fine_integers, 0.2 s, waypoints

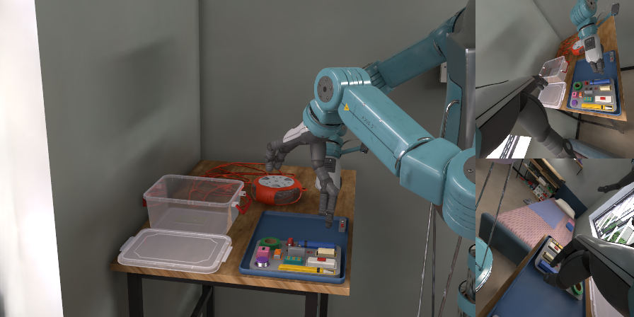R 361 -4 69, -1 4 -100, 2 100 4, 7, tips 16 31 124, 16 63 125, 6 44 73. L 405 216 225, 0 0 -100, -71 71 0, 96, tips 15 36 106, 21 -129 107, 4 -130 108. Base. Camera 320 1250 598, 18 -94 -30, -98 -19 1
36108,-377,6890,-350,-31262,-630,735,1551,3087,12433,1556,6266,12514,641,4379,7324,40524,21619,22458,-12022,29003,-49,9600,1500,3634,10593,2110,-12940,10712,398,-13048,10798,0,0,0

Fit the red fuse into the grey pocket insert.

34677,-5392,6490,-347,-31336,-608,293,1551,3487,12333,1556,5966,12414,640,4324,7398,40514,21629,22457,-12022,28996,-22,9600,1482,3666,10655,2108,-12943,10707,402,-13050,10792,-1,-2,0
